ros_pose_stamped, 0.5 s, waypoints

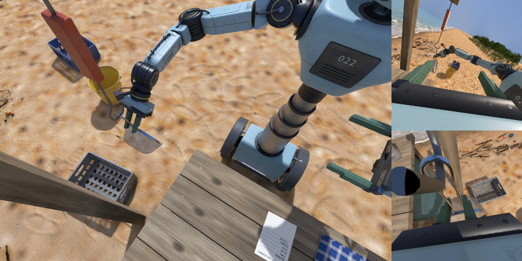R 555 -528 118, 67 -1 -74, 0 -100 1, 26. L 418 41 401, -3 -100 -7, -97 1 22, 110. Camera 730 -135 782, -39 -24 -89, -53 85 1
right_pose: {position: {x: 0.5553, y: -0.5277, z: 0.1181}, orientation: {x: 0.934, y: 0.001, z: 0.358, w: 0.003}}
right_gripper: {position: 0.0257}
left_pose: {position: {x: 0.4176, y: 0.0411, z: 0.4012}, orientation: {x: 0.566, y: -0.463, z: 0.418, w: 0.539}}
left_gripper: {position: 0.1100}

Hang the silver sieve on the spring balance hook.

right_pose: {position: {x: 0.5689, y: -0.5277, z: 0.1159}, orientation: {x: 0.914, y: 0.001, z: 0.407, w: 0.004}}
right_gripper: {position: 0.0003}
